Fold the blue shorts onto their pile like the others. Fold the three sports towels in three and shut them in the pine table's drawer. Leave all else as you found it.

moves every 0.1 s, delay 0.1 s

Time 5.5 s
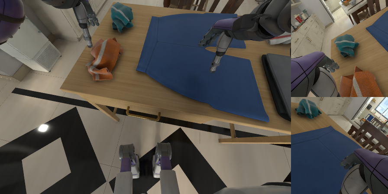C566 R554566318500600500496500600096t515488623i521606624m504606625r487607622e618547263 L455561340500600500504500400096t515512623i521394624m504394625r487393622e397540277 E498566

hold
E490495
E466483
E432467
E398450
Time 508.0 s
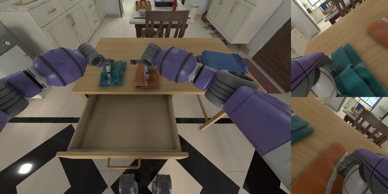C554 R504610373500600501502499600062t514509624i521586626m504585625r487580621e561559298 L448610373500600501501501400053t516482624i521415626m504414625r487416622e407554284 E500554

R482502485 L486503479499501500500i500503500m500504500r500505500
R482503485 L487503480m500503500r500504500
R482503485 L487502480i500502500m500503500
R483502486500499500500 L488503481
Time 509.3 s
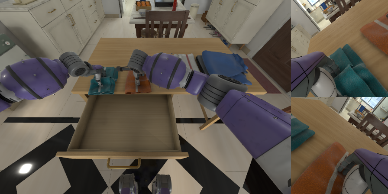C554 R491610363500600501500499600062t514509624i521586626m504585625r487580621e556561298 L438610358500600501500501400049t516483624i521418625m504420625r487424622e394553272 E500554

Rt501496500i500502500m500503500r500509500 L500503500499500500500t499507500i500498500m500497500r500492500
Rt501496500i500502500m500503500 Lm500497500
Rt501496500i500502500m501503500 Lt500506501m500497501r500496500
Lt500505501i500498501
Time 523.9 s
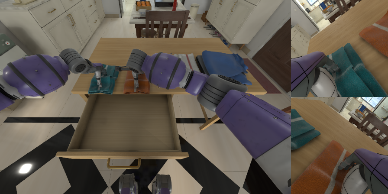C554 R490609361500600500500500600090t516494623i521594627m504604626r487605622e556562298 L438609361500600500500500400090t516506624i521404627m504397625r488396621e396553274 E500554

R500495504t499500502i500497501m500496500 L500496504t499500501i500498499m500503500
R500498504501501500500t499503501i500506499m500498500r500498500 L500498505500500500500t499498501i500496499m500502500
R499500505t500502499i500509497m500498499r500496500 L499499505501499500500t499498499i500497498m500502500r499504500
R499500505501500500500i500505497m500496500r500495500 L500500505502500500500t500497500i500500499m500504500r499505500
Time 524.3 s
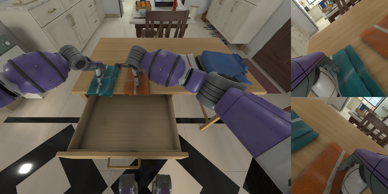C554 R490608362501600499501501600084t515497625i521593628m504598626r487600622e555560298 L438608362500600499500499400085t515503625i521403627m504402625r488400621e397552275 E500554

R500500506t500502499i500502498m500495500 L500500506t500497499m500504500r500505500
R501500506501500501500t500504500i500499499m500495500r500495500 L500500505501500500500t500496500i500503500m500505500r500506500
R500500504502500500500t500506500i500496500m500495500r500495500 L500500504t500496500i500503500m500505500r500505500
R500501503502500500500i500495500 L500501503502500500500t500497500i500503500
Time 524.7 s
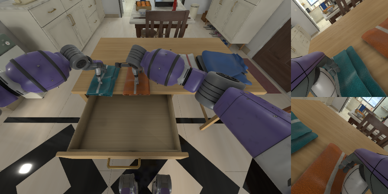C554 R490608365500600500500500600079t515500624i521595625m504593625r487594622e554560298 L438608364500600500500500400077t515499624i521405626m504408625r487407621e398552276 E500554

R500506501502500500500t500501500i500499500m500499500r500497500 L500506501503500500500i500503500
R500511500502500500500t500503500i500499500m500499500r500496500 L500511500503500500500t500501500i500501500m500498500r500498500
R500510498502500500500t500501500r500497500 L500510498
R500505498t500499500i500501500m500502500r500502500 L500505498501500500500t500504500i500498500m500496500r500496500
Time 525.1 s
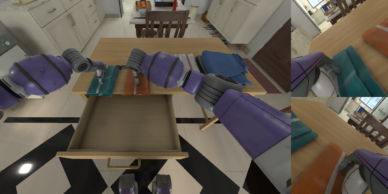C554 R490610365500600503500497600073t515503624i521592625m504590625r487589622e554561298 L438610365500600504500504400073t515497624i521408626m504410625r487409621e398554276 E500554

R501504496501500500500t500495500i500503500m500505500r500507500 L500504496t500506500i500496500m500494500r500496500
R500504494t500496500i500501500m500503500r500505500 L500504494r500497500
R500504493t500490500i500506500m500508500r500508500 L500503493500500500500t500510499i501493499m500491500r500495500
R500504493t500493500i500502500m500504500r500502500 L499504493r500497500
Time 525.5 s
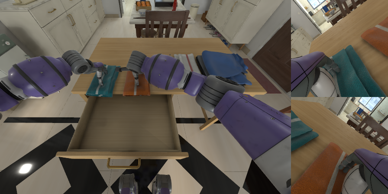C554 R490610364500600505500495600076t515503625i521594625m504594625r487594622e555562297 L438610364500600505500505400079t515499625i521404626m504405625r487404621e397554275 E500554

R500504493t501487499i500508500m500509500r500507500 L499504493t500514498i501491499m500490500r500494500
R500504493i500505500m500506500r500503500 L499504493500500500500i500497500m500494499r500497500
R500505493t501483495i501510497m500512499r500508500 L500504493t501514496i500495499m500490499r500494500
R501505494i501505498m500508499r500504500 L500503494t501510496i499500500m500494499
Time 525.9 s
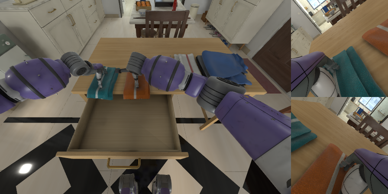C554 R490610361500600505500495600093t515494625i521602625m504602625r487600622e556563297 L438610361500600505500505400096t514510624i521397625m504395625r487399622e396554273 E500554

R501504495501500500500t501486495i501507497m500509499r500506500 L499503495t502510495i500495498m500493499r500495500
R500503496t501490496i500507497m500506500 L499503496
Rt501493497m500504500 Lt503504498i500497499m500498500
Rt501498499i500507497m500501500 Lt503500501m500500501
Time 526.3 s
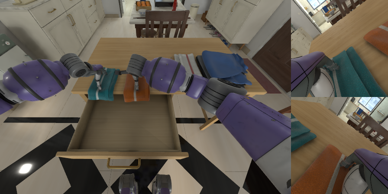C554 R490611360500600505500495600096t515483621i521605624m504611625r487607622e557564296 L438611360500600505500505400096t516518620i521396625m504389624r487394622e395554272 E500554

Rt501501500m500499500 Lt502497502i500496499m500502501
R500502499t501503501i500505498m500497500 Lt503495502m500503501
Rt502505502m500496501 Lt503494502m500504501
Rt503507503i500503499m500496501 Lt500492502m500504501
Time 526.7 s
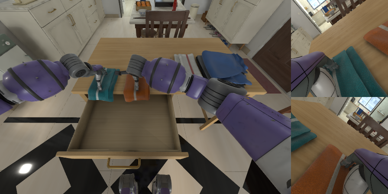C554 R490611360500600505500495600096t516482620i521608623m504611625r487607622e557564296 L438611360500600505500505400096t518518621i521393624m504389625r487393622e395554272 E500554

Rt501508503i500498501m500496501 Lt499492502m500505500
Rt501510503i500497501m500496500 Lt499492502i500499499
Rt500511503m500496500 Lt499492502m501504500
Rt500512503i500498501m500496500 Li499500500
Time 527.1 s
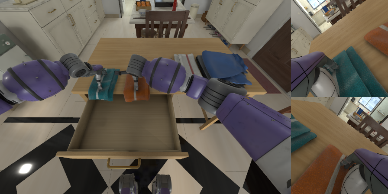C554 R490611360500600505500495600096t517485622i521607624m504607625r487607622e557564296 L438611360500600505500505400096t518512622i521395624m504393625r487393622e395554272 E500554

Rt500512503 Lt499495501i500499499
Rt500511503m500498501 Lm500502501
Lt499498500i500498499
Rt499507501 L500503500501500500500
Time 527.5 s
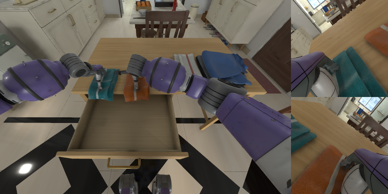C554 R490610360500600505500495600096t516491623i521606624m504606625r487607622e557564297 L438611360500600505500505400096t517510623i521397625m504394625r487393622e395554272 E500554

Rt499505500 Li500495498
Rt499503500m500499500 Lt499498500
Rt499502500 Li501495498
Rt499499499 Li501495498m500501500
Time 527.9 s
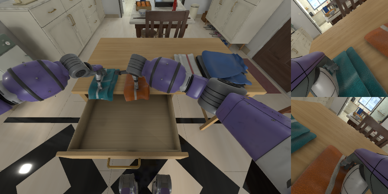C554 R490610360500600505500495600096t516492623i521606624m504606626r487607622e557564297 L438611360500600505500505400096t517510622i521396625m504394626r487393622e395554272 E500554

Li501495498
Rm500501500 Li500495498
Rt499502501m500501500 Lt498499500i500495498m500501500
Li500495498
hold
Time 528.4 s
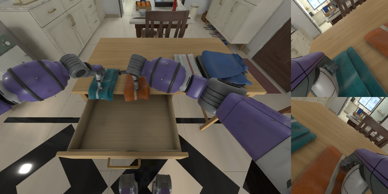C554 R490611360500600505500495600096t516491623i521606624m504606625r487607622e557564296 L438611360500600505500505400096t517510622i521394624m504394625r487393622e395554271 E500554

Rt499501500 Li500498499
Li500501500m499500500
Lt498498500
hold
Li500497499m501500500
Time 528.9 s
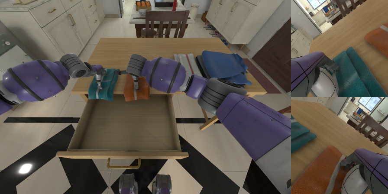C554 R490610360500600505500495600096t516491623i521606624m504606625r487607622e557564296 L439611360500600505500505400096t516510622i521397625m504394625r487393622e395554271 E500554

Li500496498
Li500495498
hold
Li500495498
Li500495498
Li500494498
Lt498499500
hold
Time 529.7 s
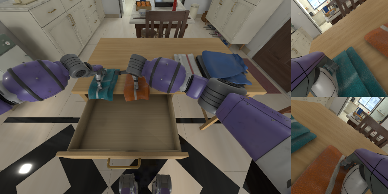C554 R490610360500600505500495600096t516491623i521606624m504606625r487607622e557564296 L439611360500600505500505400096t516509622i521394624m504394625r487393622e395554271 E500554

Li501500500
Rm500501499 Li500503501
hold
R500503505 L499502505
R499503512499500499500 L498502513
R498503517 L498497515499500500500
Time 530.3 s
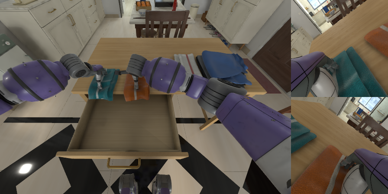C554 R490611360500600505500495600096t516491623i521606624m504607625r487607622e557564297 L439611360500600505500505400096t516509622i521394624m504394625r487393622e395554272 E500554

R496503515m500500501e490493504 L499489511m499499500
R493503510 L500481504502500501500t499497501i500501501m499501501r500501500
R491503506t502502501 L500477497505500501500t500500501m500501500e491490494
R487502504 L499478487507500500500t501502502
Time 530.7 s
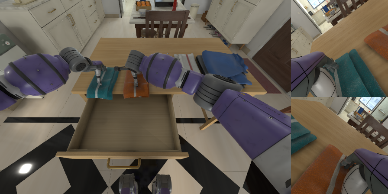C554 R488611365501600504500496600096t513490622i521606624m504607625r487607622e552561298 L438607364500600505500505400096t514508622i521394624m504394625r487393622e396553274 E500554

R484503503 L500481477509500500500t501503501
R482503502t504503500 L500486469510500500500i500499500m500501500r500501500
R484503501t505503500 L500489464510500500500i500499500
R487502501m501499500 L500492463510500500500t500499500i500501500m500502500r500502500
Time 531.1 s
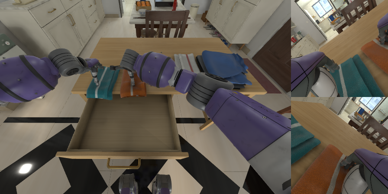C554 R484611367501600504500496600096t513489622i521606624m504607625r487607622e546560298 L438599358499599515500515401096t515511623i521397625m504395625r487394622e389550266 E500554

R491501501 L501497463511500500500i500501500
R496496500t504500501 L501502464513500500500t500497501m500501500r500502500
R498487500 L501506462515500500500t500499500i500498499m500501500
R499482500 L501508464516501500500t500497501i500496499r500502500
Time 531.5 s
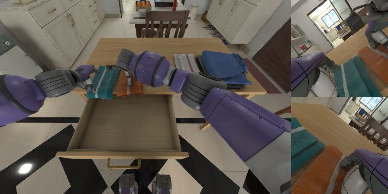C554 R479610367501600504500496600096t516491622i521606624m504607625r487607622e542560298 L438596342499594533500533406095t515510624i521401626m504397625r487397622e382549252 E500554

R500481500t500499501 L501509472516501500500t500492501i500498499m500502500
R501484500t498498500 L501509480513501500500t500499500i500497499
R504489501t497497500m499500500 L501506490508500499500t500497501
R509493503 L501505496505500500500t500504500
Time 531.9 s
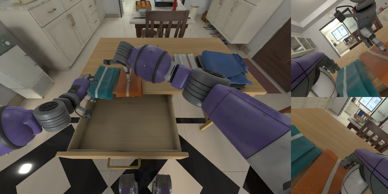C554 R479603367500600504500496600096t518490623i521606624m505606625r487607622e543557299 L439599330500585553500553415089t515503625i521399626m504398625r487398622e379549242 E500554

R514494505499501500500 L501505497503500500500
R518494506e515495502 L500505497503500500500
R522494507e518495502 L500505497503500500500i500501500
R527495508e522496501 L500505498503500500500
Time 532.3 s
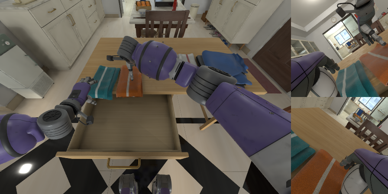C554 R484600368500600504501496600096t515488623i521606624m504606625r487607622e547556300 L439601328500582557500557418093t515507625i521398625m504399625r487398622e380550241 E500554

R530496509 L501504498503500500500
R533496510500501500500 L500504498504500500500
R535496511 L500504498504500500500e501502502
R537496512 L500504498503500500500
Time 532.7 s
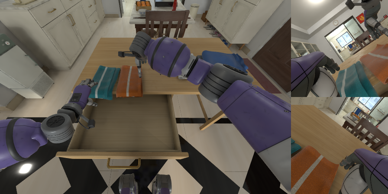C554 R496598372500600504502496600096t515488623i521606624m504606625r487607622e557555300 L439603328500579561500561421093t515507624i521399625m504399625r487398622e380552240 E500554

R538496512 L500503499503500500500
R539497512 L500503498503500500500
R539498512500501500500e523495496 L500504498503500500500
R541498512 L500504499504500500500
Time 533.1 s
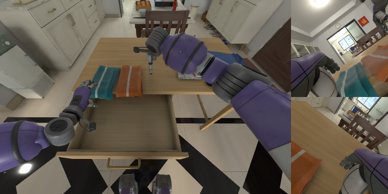C554 R511596377500600504502496600096t515488623i521606624m504606625r487607622e566554299 L439604327500576565500565424093t515507624i521399625m504399625r487398622e380552241 E500554

R538498512 L501503500504500500500
R537499511 L501503499503500500500
R535499510 L500503499503500500500
R535499510500501500500 L499503499503500500500
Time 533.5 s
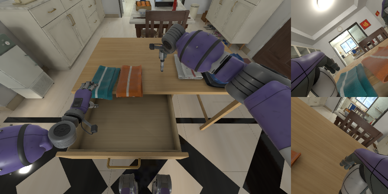C554 R527596382500600504503496600096t515488623i521606624m504606625r487607622e575552297 L439605327500573569500569427093t515507624i521399625m504399625r487398622e381554241 E500554

R532500509 L500503500503500500500
R530501509 L500503500
R530502508 L500503500501500500500
R530502509e509495497 L500503500501500500500
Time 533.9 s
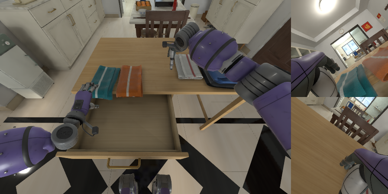C554 R541596386500600504504496600096t515488623i521606624m504606625r487607622e580552295 L439606327500570571500571430093t515507624i521399625m504399625r487398622e381556240 E500554

R530503508e508495498 L500502500501500500500
R530504509e506496498 L500502500501500500500
R530505508 L500502500502500500500
R530505508 L500502500
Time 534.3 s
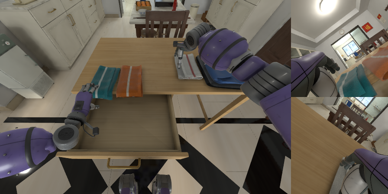C554 R553597389500600503504497600096t515488623i521606624m504606625r487607622e583551294 L439607327500569572500572431093t515507624i521399625m504399625r487398622e382557240 E500554

R530506508 L500502500
R530507508 L500502500501500500500
R530508508 L500502500
R526507507 L500502499501500500500
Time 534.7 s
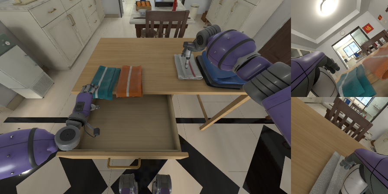C554 R565600393500600504504496600096t515488623i521606624m504606625r487607622e584550294 L439608327500568574500574432093t515507624i521399625m504399625r487398622e382558240 E500554

R520505505
R512502503 L500501500
hold
hold
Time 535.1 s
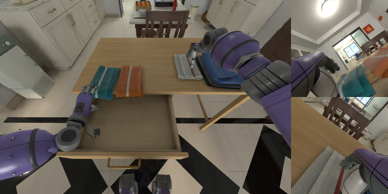C554 R574602395500600504504496600096t515488623i521606624m504606625r487607622e582550295 L439609327500567574500574433093t515507624i521399625m504399625r487398622e382558240 E500554

hold
R500508502 L500501500501500500500t500501500i500499500m500499500r500499500
R500515503 L500502499502500500500t500502500i500497500m500498500r500498500
R499521503 L500504499502500500500
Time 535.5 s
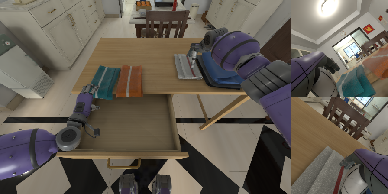C554 R574603395500600504504496600096t515488623i521606624m504606625r487607622e582550295 L439609327500567575500575433094t515508624i521399625m504399625r487398622e383559241 E500554

R499522503 L500505499502500500500t500502500m500498500r500498500
R497516501 L500505500502500500500
R494507500 L499504501502500500500t500502500i500498499m500498500r500498500
R489503498 L500504502502499500500m500499500
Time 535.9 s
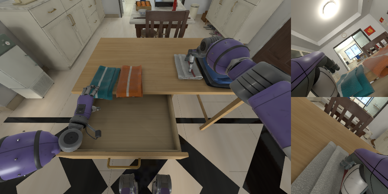C554 R574610396500600504504496600096t515487623i521606624m504606625r487607622e576552297 L439610327500564577500577436096t515510624i521398626m504396625r487396622e383560240 E500554

R483503496m501500500 L500505502502500500500i500497499m500499500
R477502494 L500505504502500500500
R473502492t503500500 L500505505t500501500i500495498m500499500r500499500
R470502491e506504496 L500504505501500500500
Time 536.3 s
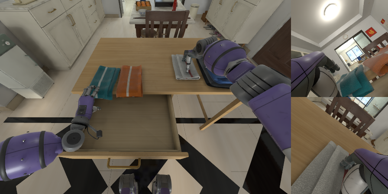C554 R568611395501600504504496600096t513488623i521606624m504606625r487607622e578554296 L439612328500562578500578438096t515511623i521398626m504395625r487394622e384563241 E500554

R470502491 L500504505501500500500m500499500
R471502491500499501500t503501500 L500503506502500500500m500499500
R471502490t503501501 L500504507
R473502491 L500503506501500500500
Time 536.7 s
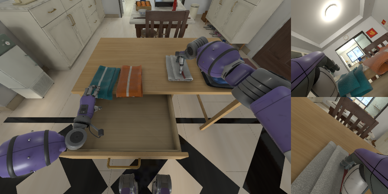C554 R556610392500600504503496600096t514487623i521606624m504607625r487607622e579555294 L439614330500561580500580439096t515512623i520399626m504394625r487393622e386565242 E500554

R474502491 L500503506501500500500
R474502491 L500503506
R474502491t503501500 L500503507501500500500
R474502490500499500500 L500503507
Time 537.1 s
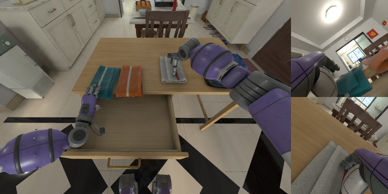C554 R546610388500600504503496600096t515488623i521606624m504607625r487607622e578557294 L439615332500559580500580441096t515512623i520399626m504394625r487393622e387566243 E500554

R474502490 L500503507501500500500
R475502489 L500503507
R475502489t501500500e496501501 L500502508501500500500
R478502488 L500502508501500500500
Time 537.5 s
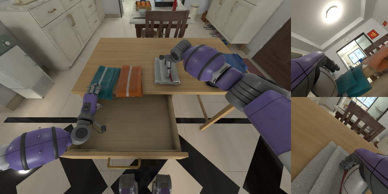C554 R537610385500600504502496600096t516488623i521606624m504607625r487607622e576559294 L439616335500558581500581442096t515512623i520399626m504394625r487393622e388568244 E500554

R479502488t501501500 L500502508
R482502487500499500500 L500502508501500500500
R484502485t501502500 L499502508
R486502483t502503500 L500502509
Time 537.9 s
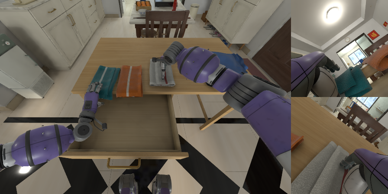C554 R528610380500600504502496600096t515489623i521606624m504607625r487607622e575559294 L439617338500557582500582443096t515512623i520399626m504394625r487393622e389570246 E500554

R488502481 L500502509
R490502479m500499500 L500501509
R491502476 L500501509
R491502474 L500501510
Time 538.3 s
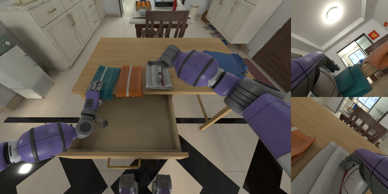C554 R523610373500600504501496600096t516492623i521606624m504607625r487607622e577561293 L439617342500557582500582443096t515512623i520399626m504394625r487393622e391571247 E500554

R493502474 L500501509
R495502478t500499500m500498501 L500500508
R497502484499499500500e507500497 L500500505e501499506
R499502491 L500500503
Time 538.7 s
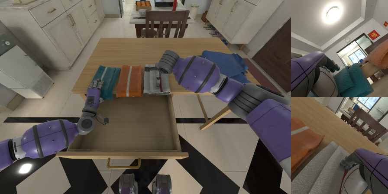C554 R520610363500600504501496600096t517493623i521606624m504607625r487607622e580564290 L439618346500557582500582443096t515512623i520399626m504394625r487393622e392572249 E500554

hold
Rt499500500
hold
hold
hold
Rm500499500
hold
hold
Rt499499500
Rt498499500
hold
hold
Rt499500500
Rm500498500
hold
hold
hold
hold
Rm500499500
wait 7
Rm500499500
hold
hold
hold
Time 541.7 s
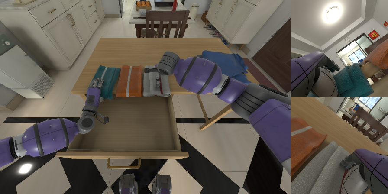C554 R519610361499600504500496600096t516492623i521606624m504606625r487607622e581563290 L439618347500557582500582443096t515512623i520399626m504394625r487393622e392571250 E500554

hold
Rm500499501
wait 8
Rm501500500
Lt500499500i501497499m500501500r500501500
R501499499 L500499499t500496501i500499500r500507500
R501495499 L500498497t500499500i500498499r500501500
R501489499m500499500 L500496495t500495501r500504500
R501485499501500499500t499500500 L500496494t500485503i500504501m500504500r500503500
